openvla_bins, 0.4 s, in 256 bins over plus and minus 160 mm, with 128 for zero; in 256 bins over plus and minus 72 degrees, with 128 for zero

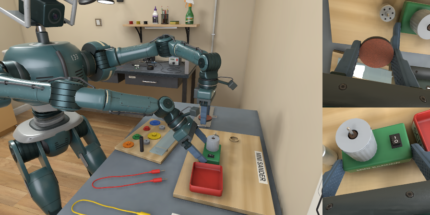R 151 148 745, 69 72 6, -30 37 -88, 103. L 165 39 805, 0 92 38, -38 36 -85, 48. Base. Camera 469, -1 -92 -39

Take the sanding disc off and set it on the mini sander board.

128 128 128 128 128 128 217 123 153 172 127 136 131 90 128 128 128
